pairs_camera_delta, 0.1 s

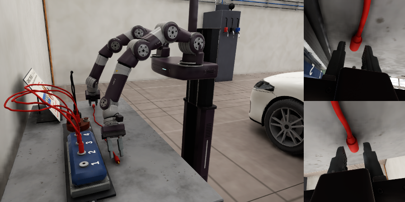R -418 17 1570, -17 61 77, -96 6 -26, 31. L -147 222 910, 19 94 -28, 93 -8 37, 32. Base. Camera 510, 2 -96 -29

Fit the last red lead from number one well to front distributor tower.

R: position x=+0 y=+10 z=+3 rotation rx=-0.1 ry=-0.2 rz=+0.1 | L: position x=+0 y=+10 z=+3 rotation rx=+0.0 ry=+0.0 rz=+0.2 | base forward=+0 left=+0 turn_left=+0.0
